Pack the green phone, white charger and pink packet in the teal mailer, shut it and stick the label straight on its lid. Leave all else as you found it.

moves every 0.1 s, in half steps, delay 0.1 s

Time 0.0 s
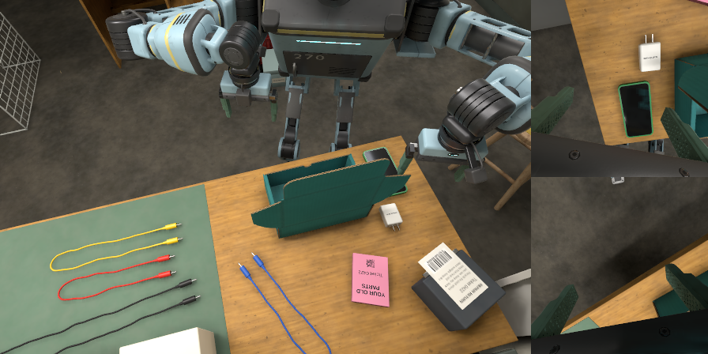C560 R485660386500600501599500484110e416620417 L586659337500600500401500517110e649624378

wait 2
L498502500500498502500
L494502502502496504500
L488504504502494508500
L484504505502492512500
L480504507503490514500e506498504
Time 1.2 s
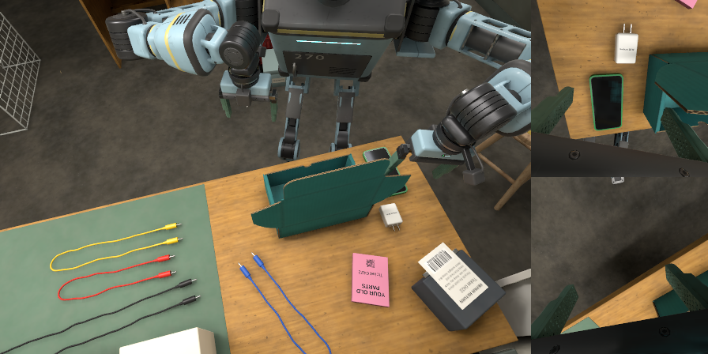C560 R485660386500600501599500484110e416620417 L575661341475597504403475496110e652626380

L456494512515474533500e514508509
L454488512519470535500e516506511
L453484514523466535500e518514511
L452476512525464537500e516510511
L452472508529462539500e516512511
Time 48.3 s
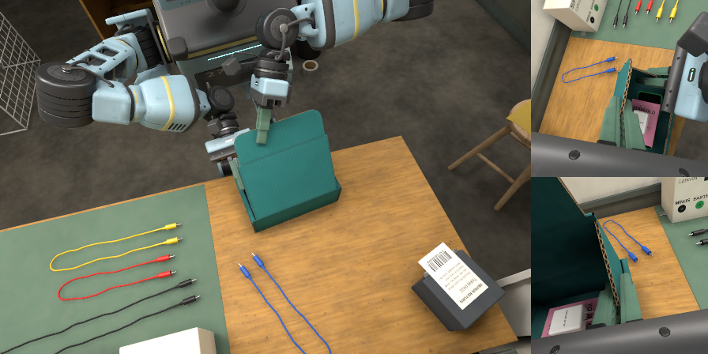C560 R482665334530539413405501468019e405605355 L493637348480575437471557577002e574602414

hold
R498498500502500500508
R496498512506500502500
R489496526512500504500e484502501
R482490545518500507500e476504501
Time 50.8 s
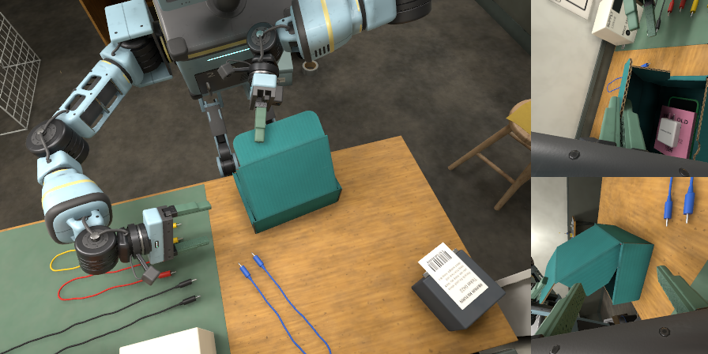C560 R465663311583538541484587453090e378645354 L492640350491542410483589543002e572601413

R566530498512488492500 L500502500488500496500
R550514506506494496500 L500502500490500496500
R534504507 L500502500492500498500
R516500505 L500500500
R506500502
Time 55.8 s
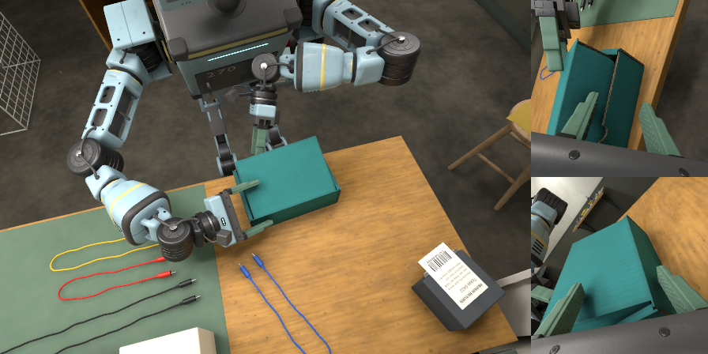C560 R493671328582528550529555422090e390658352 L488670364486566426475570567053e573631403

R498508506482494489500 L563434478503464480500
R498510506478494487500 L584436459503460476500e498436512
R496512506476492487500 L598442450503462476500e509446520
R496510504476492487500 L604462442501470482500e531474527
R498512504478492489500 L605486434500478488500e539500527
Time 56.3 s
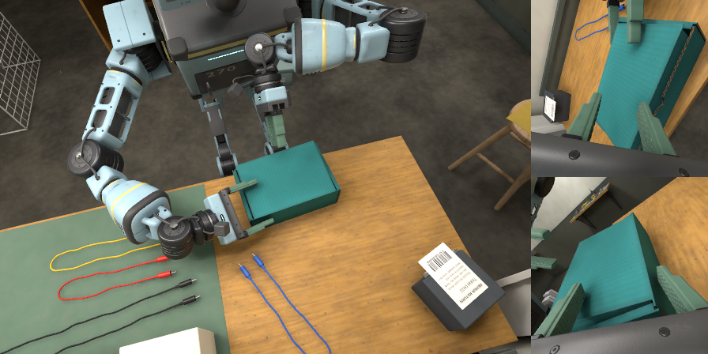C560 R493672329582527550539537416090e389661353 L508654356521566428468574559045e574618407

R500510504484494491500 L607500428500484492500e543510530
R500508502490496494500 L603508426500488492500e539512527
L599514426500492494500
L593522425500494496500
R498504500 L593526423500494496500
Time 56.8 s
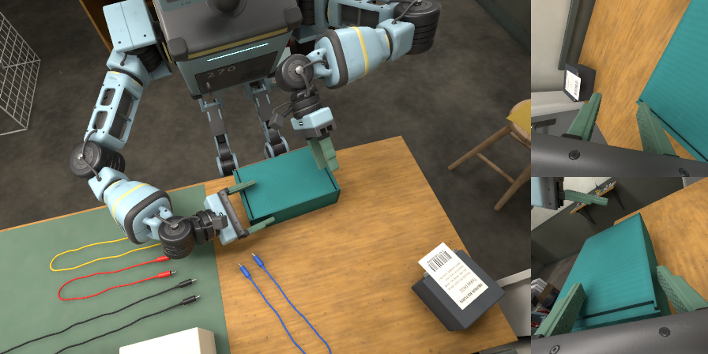C560 R493674330582527550544526414090e389662353 L535655336535565433466576556045e584622413

L595528424e518522511
L591530423500498498500e512520506
L593528423498496498500e504522498
L591530423e496528490
L587528425500498498500e489524484
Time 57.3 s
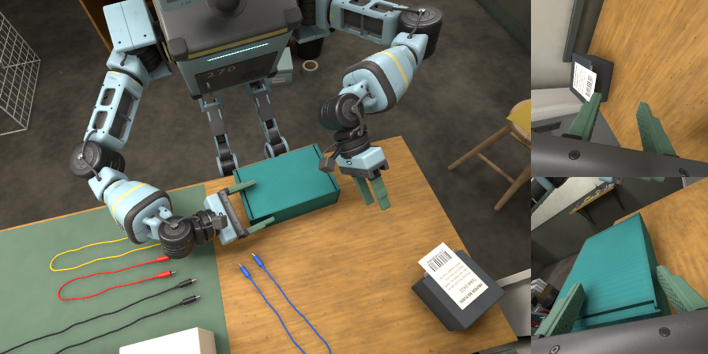C560 R492674330582527550544526414090e389662353 L558662318539565434466576555045e586627414

L579528433500498498500e483520479
L566520440498498498500
L544514460
L525510475
L508504488
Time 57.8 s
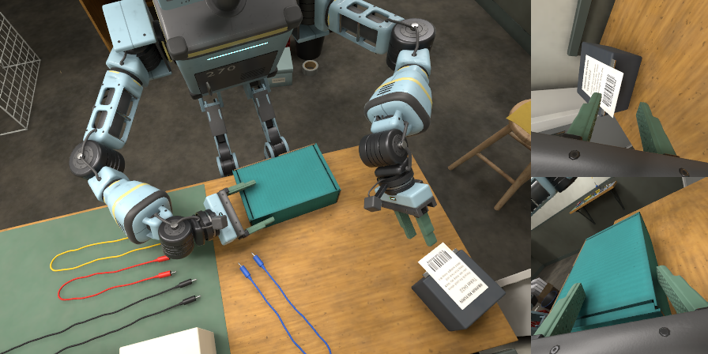C560 R492674330582527550544526414090e389662354 L579668301541564435466577554045e582632409

L500502496
R500502500
L500500500500498500500
hold
hold
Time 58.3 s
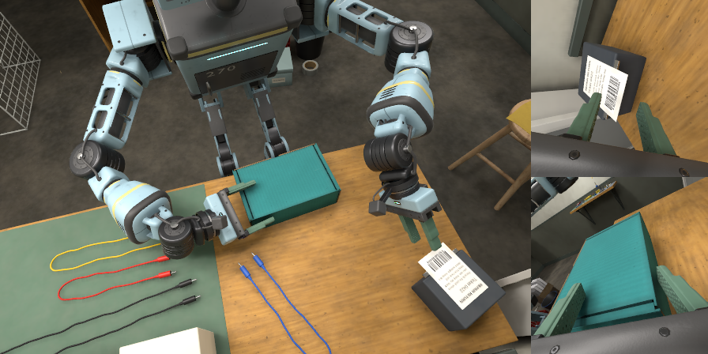C560 R492674330582527550544526414090e389662354 L579669300541564435465577554045e582632409

hold
R500508500
R500512500
R500512500
hold
hold
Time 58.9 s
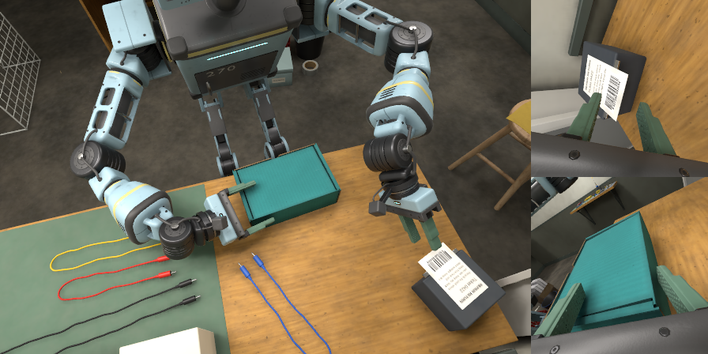C560 R492674330582527550544526414090e389662354 L579668300542564435465577554045e582632409

R500510500496500502500 L506510494
R500514500 L512516490
R500518500 L519518481
R500520500 L523512473
R500522500 L519508473
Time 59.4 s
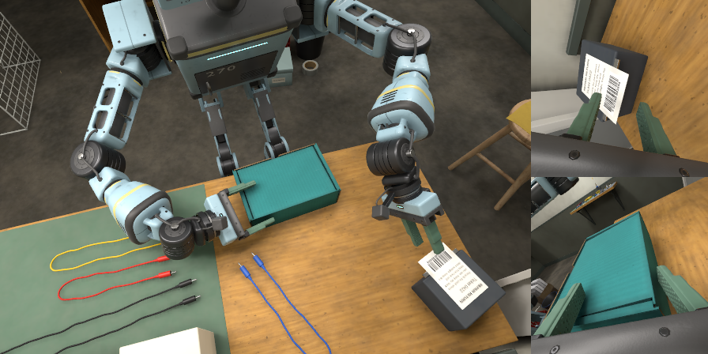C560 R492675330582526550544527414090e390662354 L582671298542564435465577554045e579635407

L517504477
R500524500 L509502486
hold
hold
L500500498500500500460
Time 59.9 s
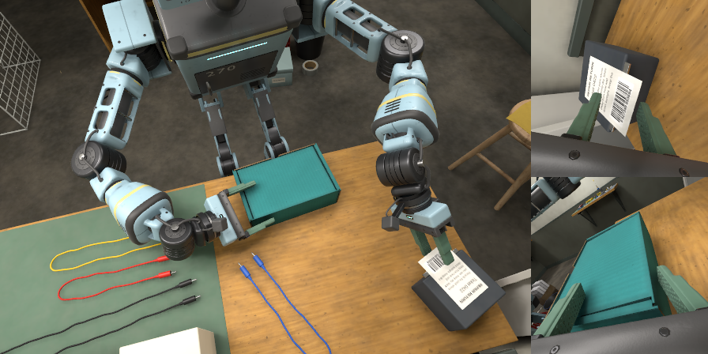C560 R492675330583525551544528415091e390663354 L585672294541564435465577554045e577636405

L500500498500500500460
L500500498500500500460
L500502498500500500472
hold
hold
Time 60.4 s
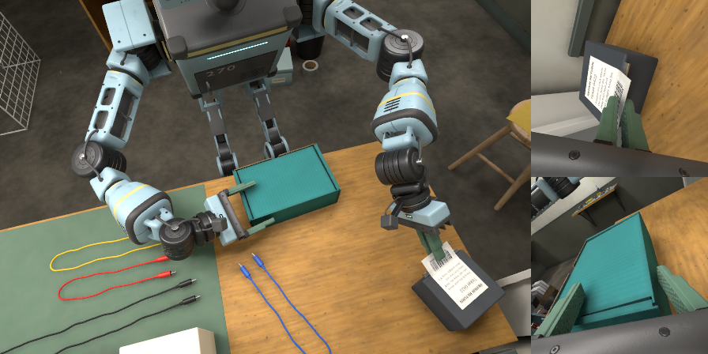C560 R492675330583525550544528414090e390663354 L585670294542563434465578553001e577635405

R500524500 L500516500
R500526500 L500506498
L502490496
L504462492
L504432490502500500500
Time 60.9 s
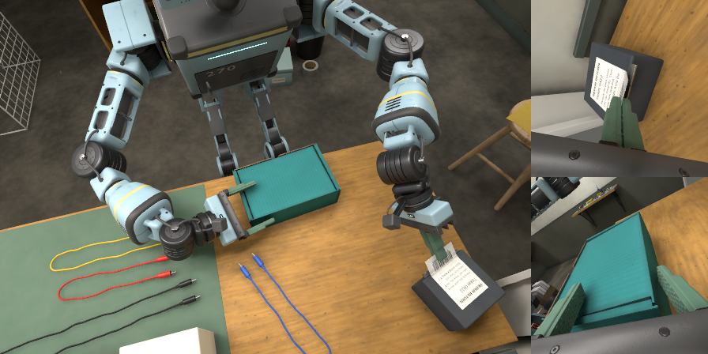C560 R492675330583525551544528415091e390663354 L585668293542564435465577553000e576633405

L500420494
Re498502500 L492418504e492452502
L467438521500502500500
L441466538500504500500
L420486551502506500500
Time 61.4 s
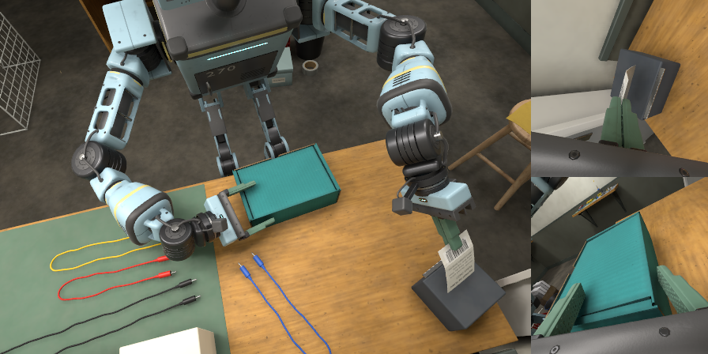C560 R492675330583525551544528415091e390663354 L581649296541564435466577554000e577624407

L408498559502508500500
L404502562500508500500e521486521
L402504562500508500500e513484517
L402504560500508500500e504484508
L402504562500508500500
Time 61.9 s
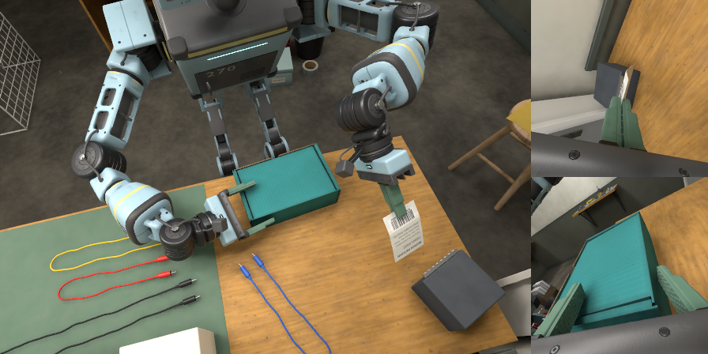C560 R492675330583525551544528415091e390663354 L559648311537564432470577556000e582621411

L404504562502508500500
L402504562502508502500
L400504562500508502500
L400504562500508500500e471482483
L402504560502508500500e463476481
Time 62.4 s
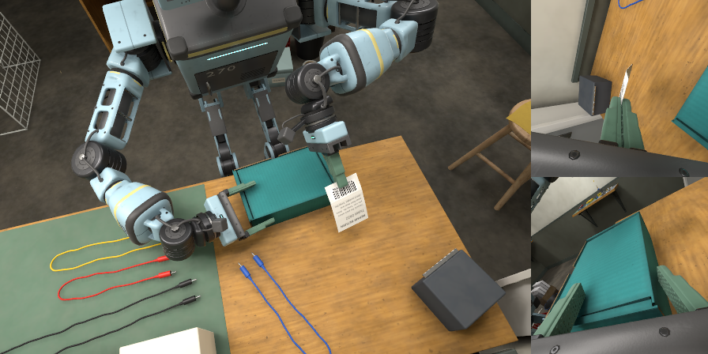C560 R492675330583525551544528415091e390663354 L530649330531564429474577558000e577617409

L404502560502508500500e457482476
L412502555500506500500e455488474
L422502547500506500500e457490476
L447502532e469490485
L467502519502504500500
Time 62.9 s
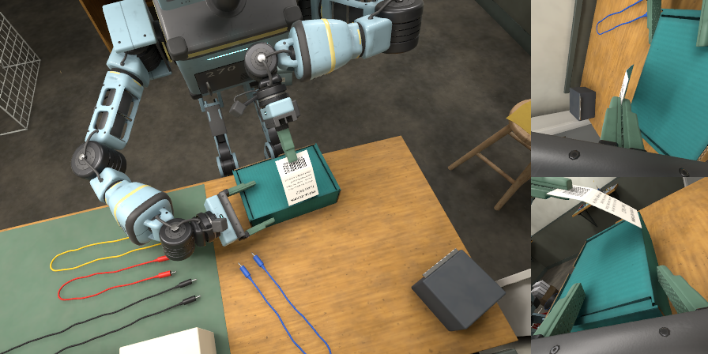C560 R492675330583525551544528415091e390663354 L507649345527564428478577560000e566613404

L484502507
hold
hold
hold
hold
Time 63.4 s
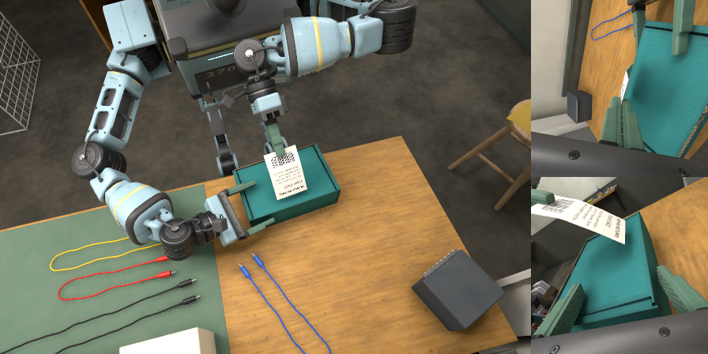C560 R492675330583525551544528415091e390663354 L504649347526564428479577560000e565612403

hold
L502502496
hold
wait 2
L500512500
L500524502500500502500
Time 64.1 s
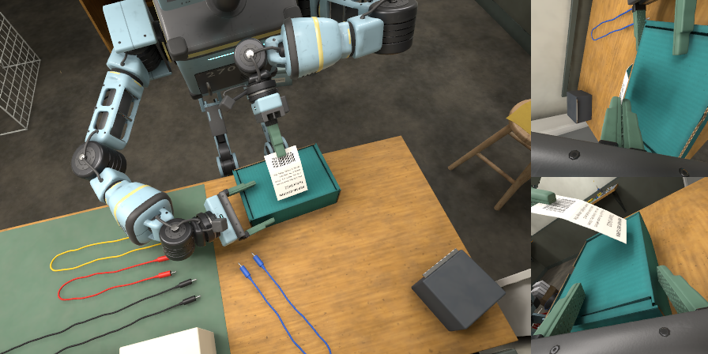C560 R492675330583525551544528415091e390663354 L504649346526564428479577560000e565613403

L500538506
L500546510
L495548518500502500500
L493542522
L493540520
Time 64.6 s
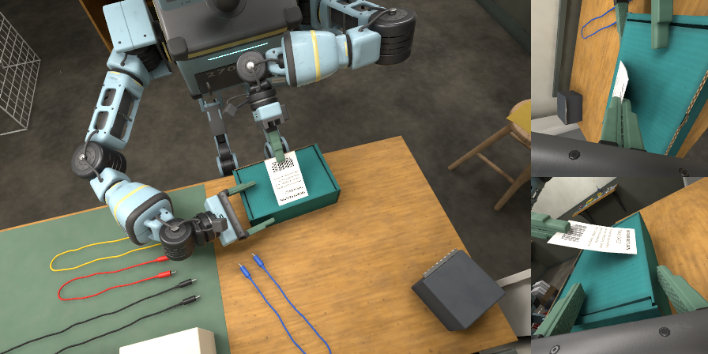C560 R492675330583525551544528415091e390663354 L503661351525564427479577560000e566619401

L493538516
L496534510
L498532506
L498528502e496508496
L498522500
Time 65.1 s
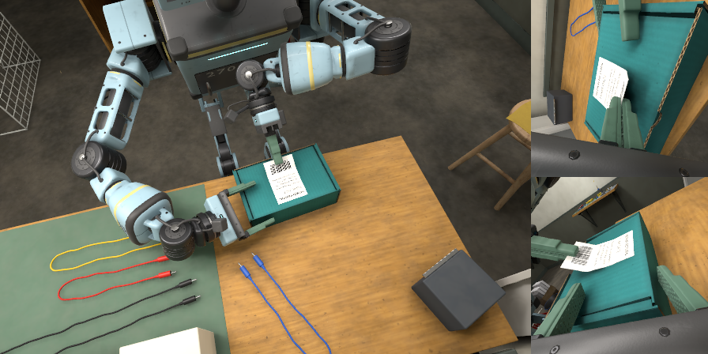C560 R492675330583525551544528415091e390663354 L502669353525564427479577560000e565623400

L500512500
L500506500502500500516
hold
hold
hold
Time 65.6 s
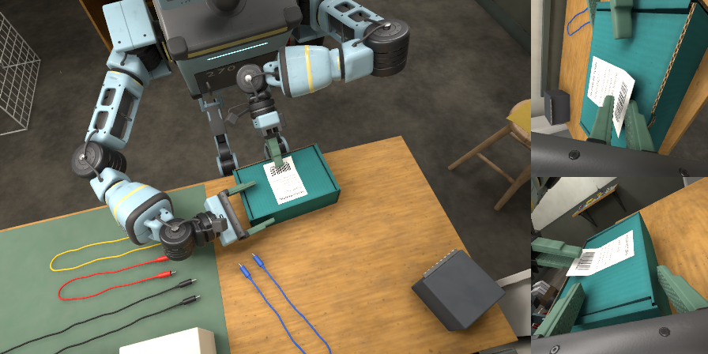C560 R492675330583525551544528415091e390663354 L502671354525564427479577561016e565623399

L500500502
L496500512
L491496522
L489488528
L493478522500500500484e492470504
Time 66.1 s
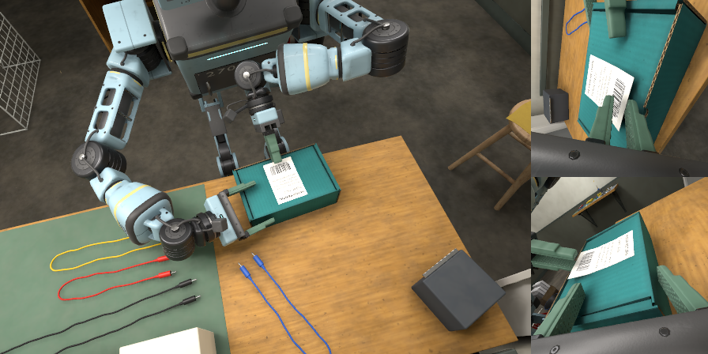C560 R492675330583525551544528415091e390663354 L501670357525564428479576561016e564623399

L502474494502500502500e502466510
L513476460506500502500
L525490429510500502500
L531504409512500504500
L534510403512500504500
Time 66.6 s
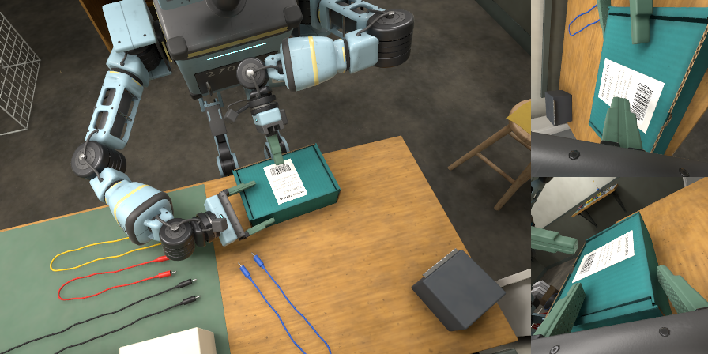C560 R492675330583525551544528415091e390663354 L504666346524569432477572565000e567620401

L534512407512500504500e506512500
L525518429508500504500
L516524455504500502500
L507530478
L502528492
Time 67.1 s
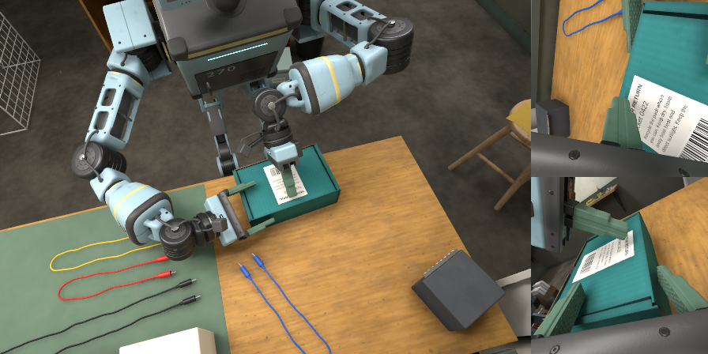C560 R492675330583525551544528415091e390663354 L510670331522574437475567570000e567623401

L500518498
L500508498
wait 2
L500506498
hold
L500504498
hold
L498504504
L496504512
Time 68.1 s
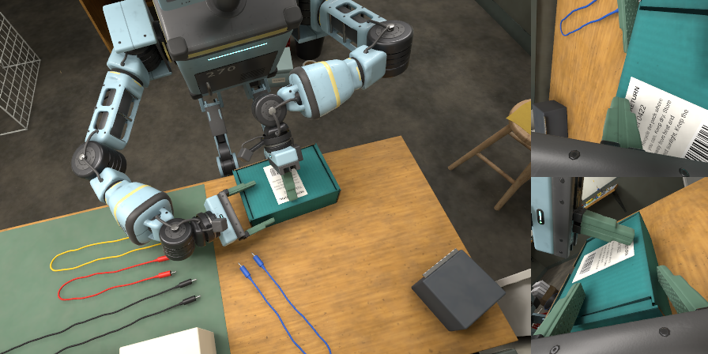C560 R492675330583525551544528415091e390663354 L510672331522574436475568569000e567625400

L491506524
L487506532504502500500
L487506538
L487506538
L487506538
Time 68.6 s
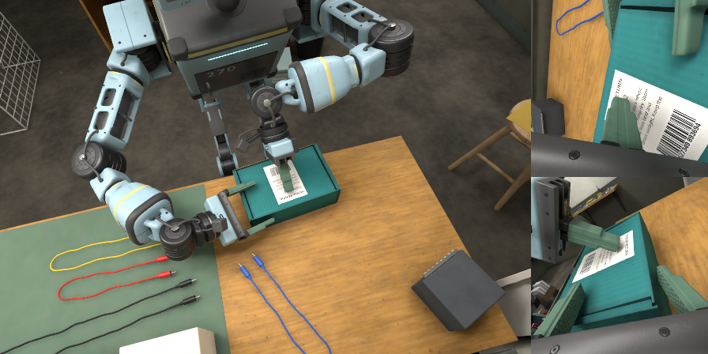C560 R492675330583525551544528415091e390663354 L507672338522574436476567570000e568625401

L485506537
L485506537
L487506536
L487506536
L487506538
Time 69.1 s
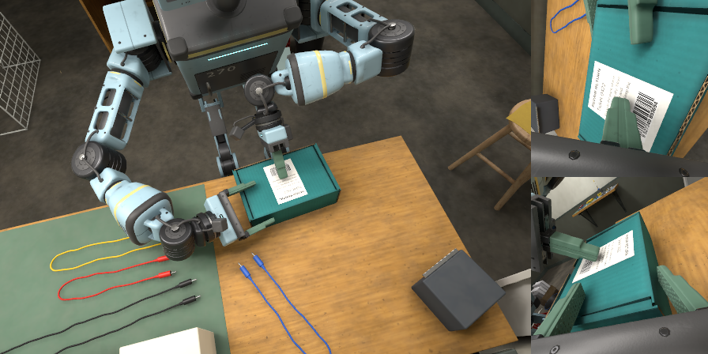C560 R492675330583525551544528415091e390663354 L505672347522574436476567570000e567625401

L487506536
L489506530504500502500
L491506520
L496506510
hold
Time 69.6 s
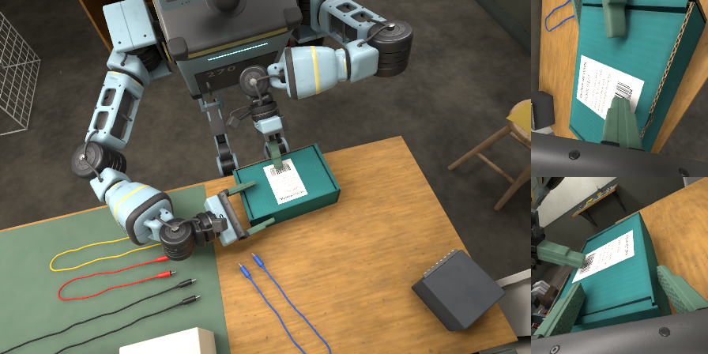C560 R492675330583525551544528415091e390663354 L502673354521574437476567570000e566625400

hold
R500512498 L498494506
R498496496 L498482510
R484468493 L506462510
R466436495 L519446515500500500540
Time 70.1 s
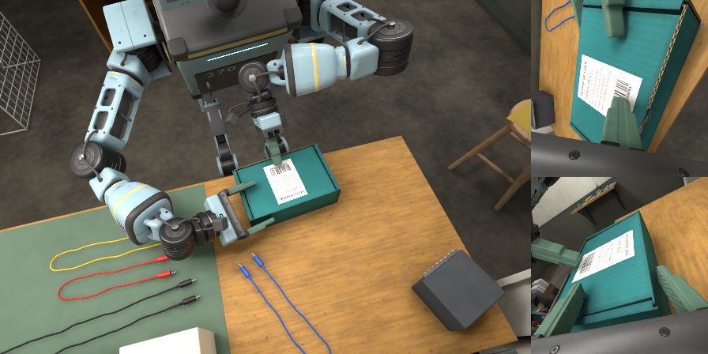C560 R491672329582527550544527414090e389661353 L502669355521575437475566571000e567623401

R440418500 L543440516500500500540
R422420505 L568444515500500500540e558470548
R418424505 L583444515500500500540e572472563
R428434507 L587444515500500500534
R448452504 L582448513
